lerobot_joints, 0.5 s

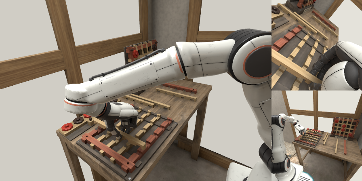R joints -25 25 86 -72 114 89, 594 93 80, -1 -8 -100, -10 -99 8, 12, tips 21 50 176, 34 83 177, 9 83 178, -15 61 79, -31 60 72. Torso joints 343. Base. Camera 250 480 524, 50 -75 -44, -84 -53 -6
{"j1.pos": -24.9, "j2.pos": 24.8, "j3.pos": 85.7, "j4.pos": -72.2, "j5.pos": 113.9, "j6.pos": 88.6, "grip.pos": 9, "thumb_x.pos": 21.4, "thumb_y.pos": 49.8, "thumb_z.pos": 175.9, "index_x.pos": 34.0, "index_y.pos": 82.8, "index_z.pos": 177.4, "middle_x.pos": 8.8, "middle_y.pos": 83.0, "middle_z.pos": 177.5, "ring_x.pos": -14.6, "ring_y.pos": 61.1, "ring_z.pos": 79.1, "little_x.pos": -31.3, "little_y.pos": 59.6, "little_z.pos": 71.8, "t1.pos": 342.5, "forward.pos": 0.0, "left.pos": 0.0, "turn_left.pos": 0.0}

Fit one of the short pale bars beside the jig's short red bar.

{"j1.pos": -25.7, "j2.pos": 25.9, "j3.pos": 85.7, "j4.pos": -70.7, "j5.pos": 112.5, "j6.pos": 90.7, "grip.pos": 0, "thumb_x.pos": 25.3, "thumb_y.pos": 80.8, "thumb_z.pos": 163.7, "index_x.pos": 31.2, "index_y.pos": 68.0, "index_z.pos": 171.7, "middle_x.pos": 7.8, "middle_y.pos": 68.0, "middle_z.pos": 170.6, "ring_x.pos": -15.0, "ring_y.pos": 61.7, "ring_z.pos": 78.8, "little_x.pos": -30.3, "little_y.pos": 59.0, "little_z.pos": 72.6, "t1.pos": 342.5, "forward.pos": 0.0, "left.pos": 0.0, "turn_left.pos": 0.0}
